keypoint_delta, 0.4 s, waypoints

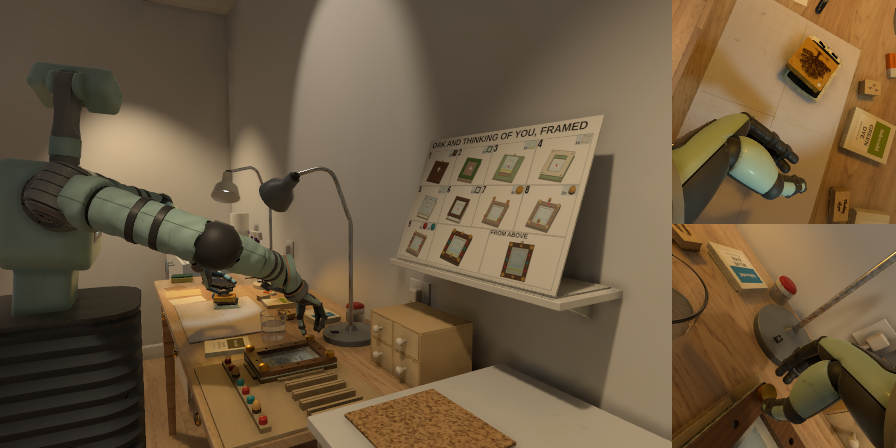R -72 381 1104, 1 100 0, 74 -1 67, 29, tips 12 18 104, 17 60 105, 3 60 105. L -357 333 1386, 88 42 23, 47 -85 -24, 13, tips 10 -16 105, 17 -43 105, 3 -42 105. Base. Camera 445, 0 9 100, 100 1 0

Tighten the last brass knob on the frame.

R500510500503500503493501495t500506500i500495500m500495500 L500500500497504502502496500t500500500i500501500m500501500 B500500500
